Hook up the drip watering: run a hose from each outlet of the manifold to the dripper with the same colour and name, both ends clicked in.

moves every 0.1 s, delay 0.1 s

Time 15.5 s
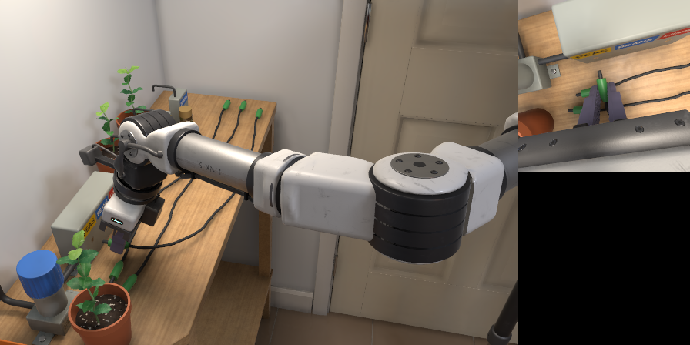C538 R439651393465593507521500598013e535584340

R494499501
R494500501
R495500501
R494500501
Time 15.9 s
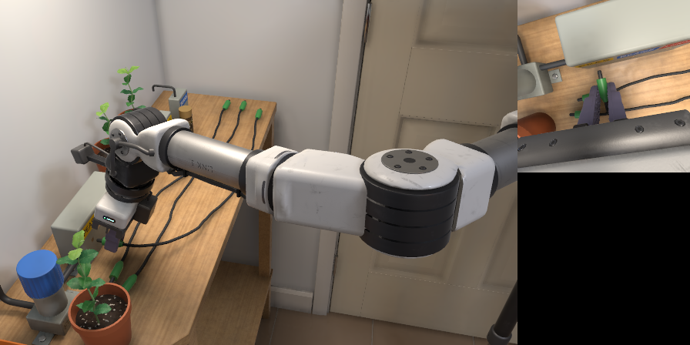C538 R437650394466594507521500598013e533585342

R494500502
R494500502
R494500501
R494499501
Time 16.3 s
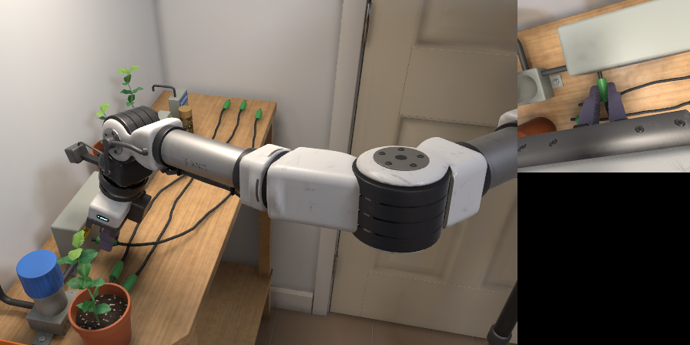C538 R435650394466594507521500598013e531585344

R492499502
R490500502
R490500502
R488500502500500503500
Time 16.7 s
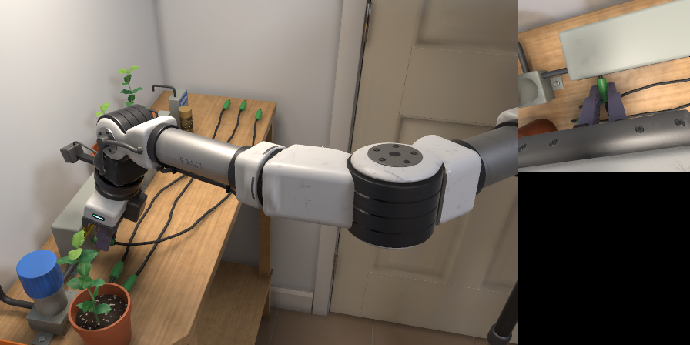C538 R434650394468594507520500598013e530586346

R486500503501500504500
R485500503501500505500
R483501504
R485500503501500505500
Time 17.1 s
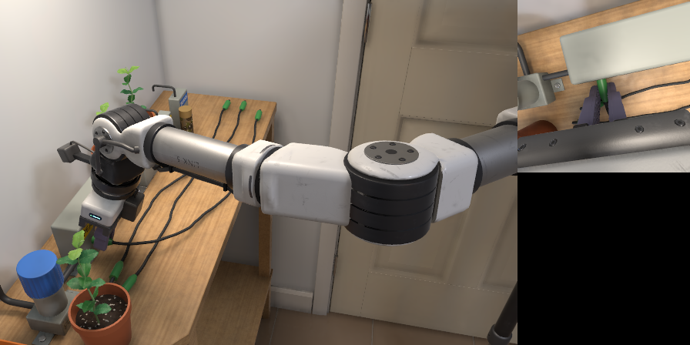C538 R432650395468594507521500598013e529586347

R499502500500500500500
hold
hold
R498502501
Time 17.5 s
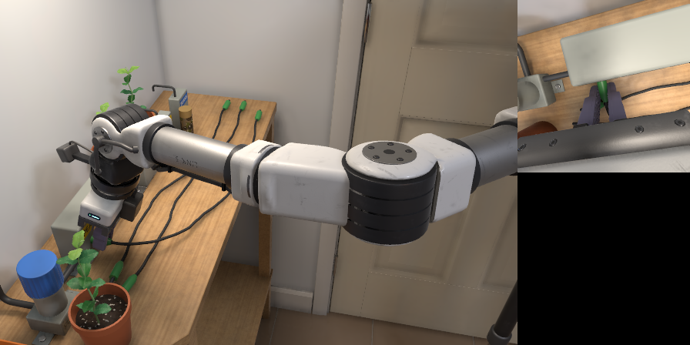C538 R432650395468595507521500598013e529586347

hold
hold
R500502500
R502502500
R503502500
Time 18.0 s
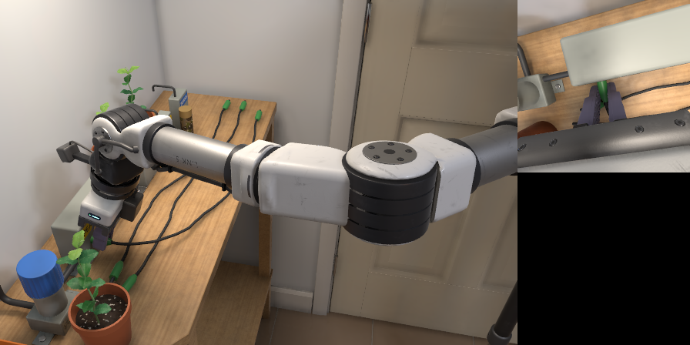C538 R432650395468594507521500598013e529586347

hold
hold
R502502500
R500502500500500498512
hold
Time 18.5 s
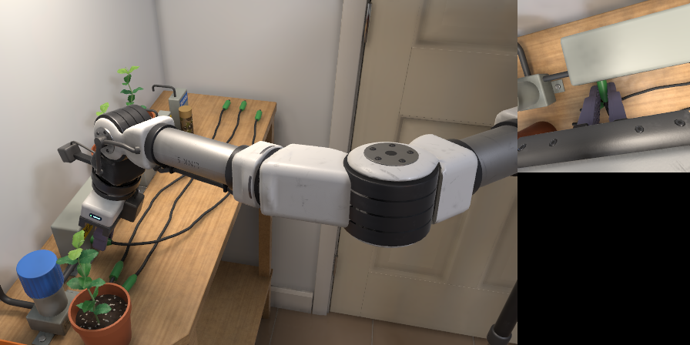C538 R432651395467594507520500598013e530586346

hold
hold
hold
hold
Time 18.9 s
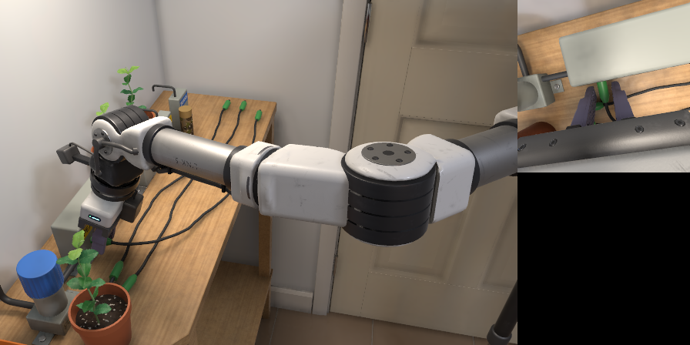C538 R432651395468595507520500598025e529586347

hold
R505491504500502500500
R512484510500504500500
R520481523500512500500
R526486536500519500500
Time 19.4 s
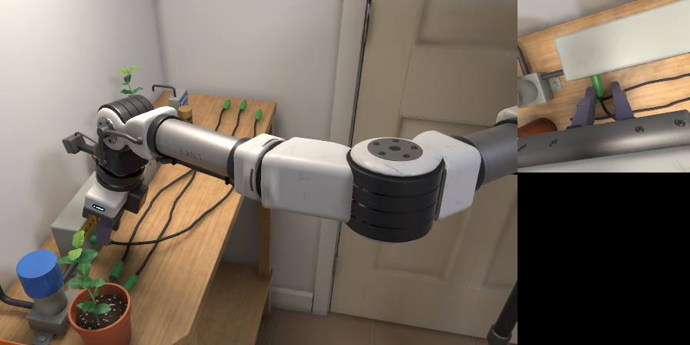C538 R437646399469595509528500596025e531583345

R529490547500524500500
R531493553500525500500
R532495555501525500500
R533497556501525500500
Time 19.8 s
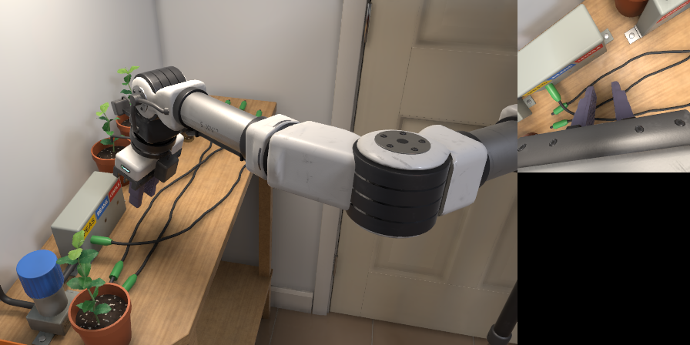C538 R448643417472594518555500583025e531582345

R532498556500525499500
R532499556500524499500
R531500556501523500500
R531501556501523500500
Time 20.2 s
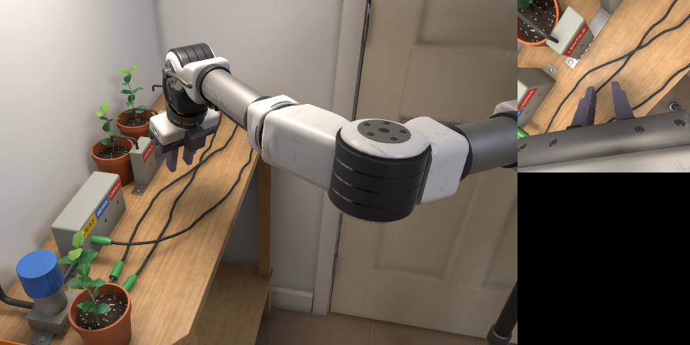C538 R461642440480594526580500560025e527582351

R531501556500523500500
R531502556500522499500
R530503556500522499500
R530504556501522500500
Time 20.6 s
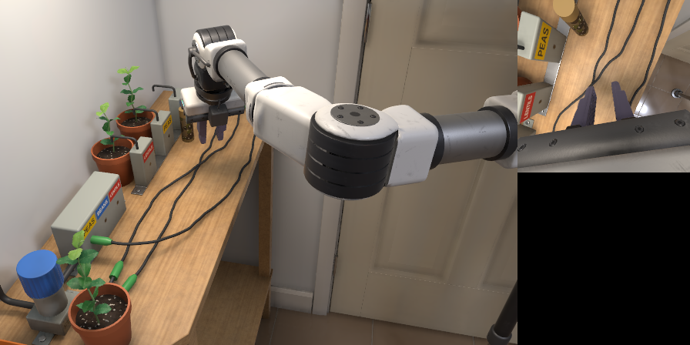C538 R474643463490594531595500531025e522584362

R530506556501521500500
R530507556500520500500
R529509556500520500500
R529510554500518500500
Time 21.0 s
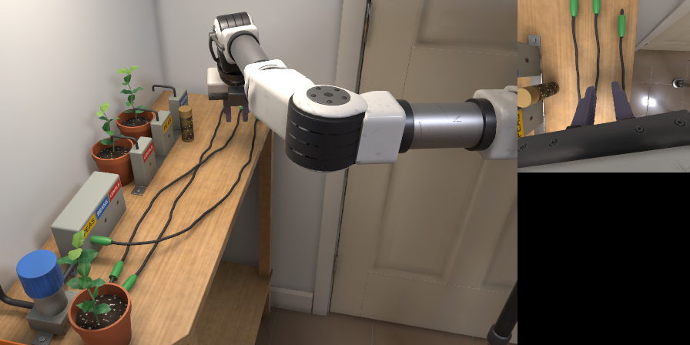C538 R487645486500594533600500501025e517587379

R525512547501512500500
R519513538501506500500
R512513526
R507512517
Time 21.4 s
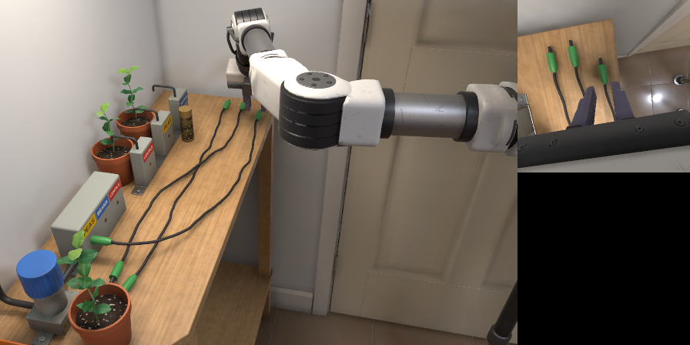C538 R496650504505594533599500486025e515590396

R503507508
hold
hold
hold
R498506499
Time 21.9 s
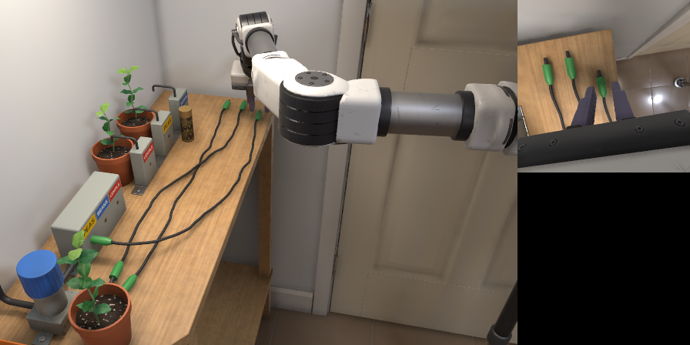C538 R497653507505594534599500486025e515592400

R497512500500501500500
R497515501
R498514502501501500500
R499510502
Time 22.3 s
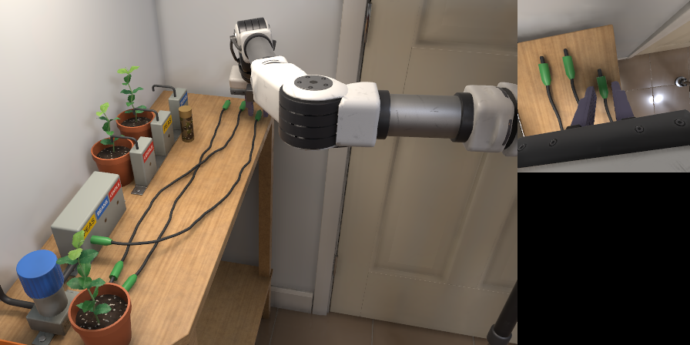C538 R497656507505594533599500485025e515594400

R500507502
hold
hold
R500503501500500500475
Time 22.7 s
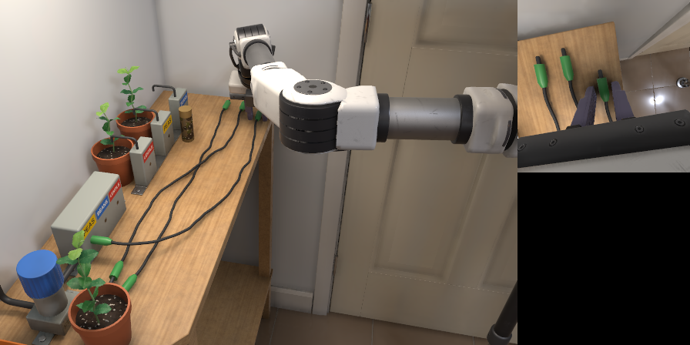C538 R496659508505594534599500485025e516596401

hold
hold
hold
hold
hold
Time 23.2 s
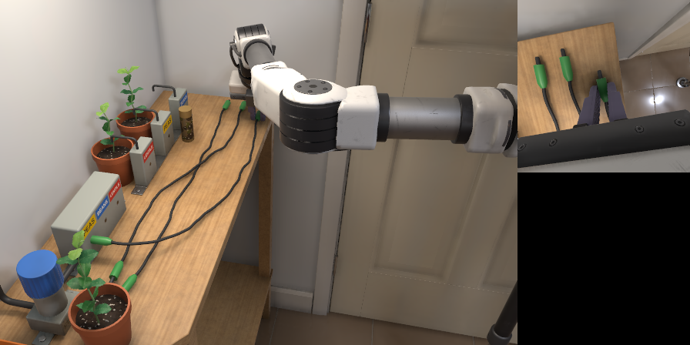C538 R496659508505594534599500485013e516596401

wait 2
R497495498500497500500
R494488494500492500500
R490482488501484500500
R486482482501477501500
R483485479501473501500
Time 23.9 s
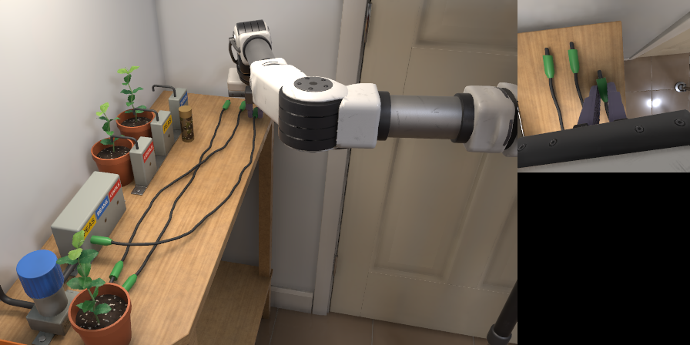C538 R494655505501594535600500497013e515593398

R480489477501470501500
R479492476502469500500
R479493475502468501500
R478494475501468501500e502491486
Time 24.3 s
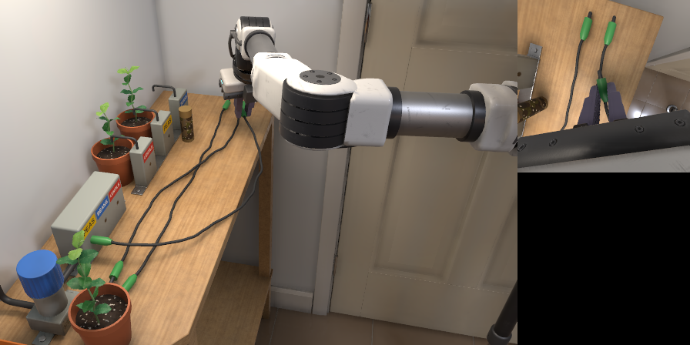C538 R487650496486593534593500537013e516586389

R478495475501468501500e502491489
R476497475501469501500
R476498475500469502500
R475500474500468502500
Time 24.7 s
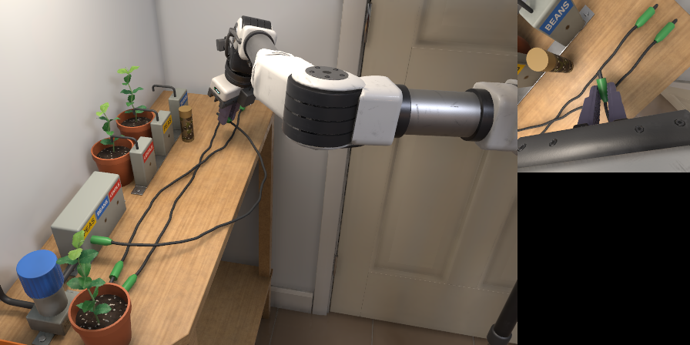C538 R477648486472592526568500574013e517582384

R475501475501469502500
R476503476501473501500
R479505480500479501500
R483507486500488501500
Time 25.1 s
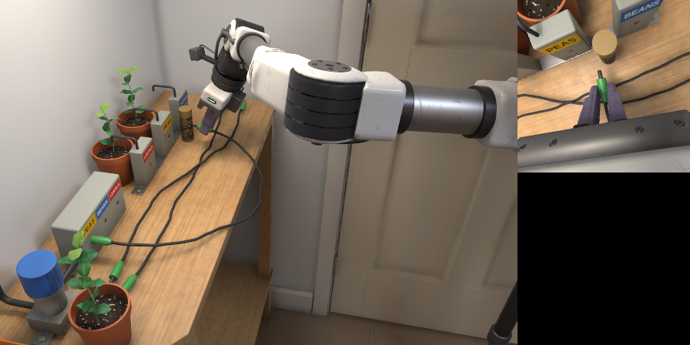C538 R467648476462592513531500595013e517580383

R486508490
R492505494500499500500
hold
hold
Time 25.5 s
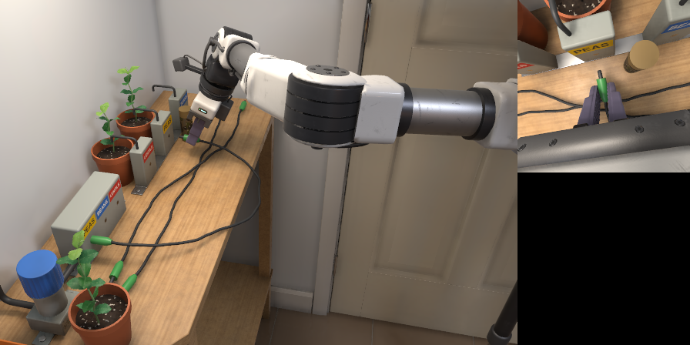C538 R461651471460591508521500598013e517582383

R500500501
hold
R498500501500500498500
R496499501499501497500
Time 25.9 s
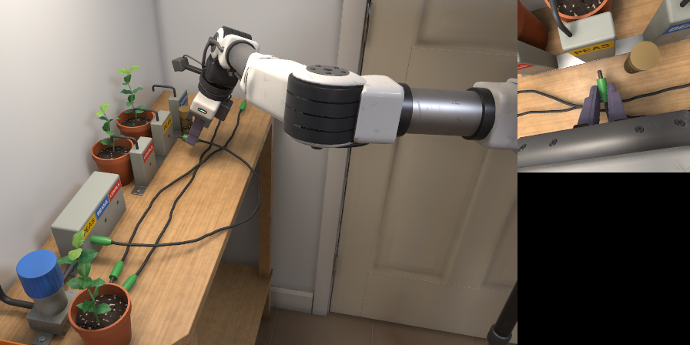C538 R461651471460591508520500598013e517582383

R495499502499501497500
R495500502499500497500
R495500501
R495500501500500499500
